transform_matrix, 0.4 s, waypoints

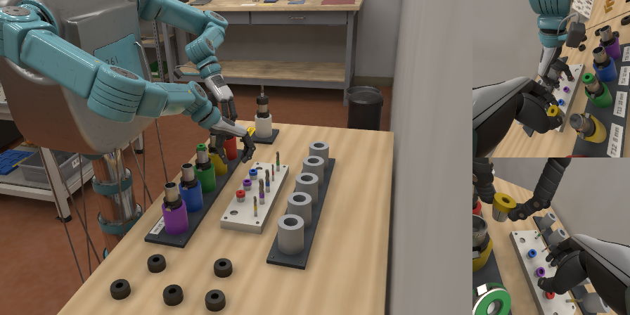R 422 4 122, 0 -1 -100, 87 49 0, 35, tips 15 22 124, 23 72 125, 6 72 125. L 353 110 181, 1 0 -100, -84 55 -1, 18, tips 15 -30 124, 24 -63 125, 6 -63 125. Base. Camera 805 -1008 702, -31 83 -47, 95 32 -6
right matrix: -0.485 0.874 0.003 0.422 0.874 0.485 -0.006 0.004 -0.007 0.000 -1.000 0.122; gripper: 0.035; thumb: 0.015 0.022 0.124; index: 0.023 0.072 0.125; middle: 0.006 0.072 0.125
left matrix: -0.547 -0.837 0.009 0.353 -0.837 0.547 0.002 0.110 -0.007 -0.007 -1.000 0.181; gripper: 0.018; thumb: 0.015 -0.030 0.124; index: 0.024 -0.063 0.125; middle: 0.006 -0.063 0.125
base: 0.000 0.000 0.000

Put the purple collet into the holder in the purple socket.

right matrix: -0.455 0.891 0.007 0.453 0.891 0.455 0.000 0.005 -0.003 0.007 -1.000 0.058; gripper: 0.034; thumb: 0.015 0.024 0.125; index: 0.023 0.070 0.125; middle: 0.006 0.070 0.125
left matrix: -0.572 -0.820 0.003 0.324 -0.820 0.572 -0.004 0.105 0.001 -0.005 -1.000 0.180; gripper: 0.003; thumb: 0.016 -0.039 0.121; index: 0.023 -0.058 0.124; middle: 0.006 -0.059 0.123
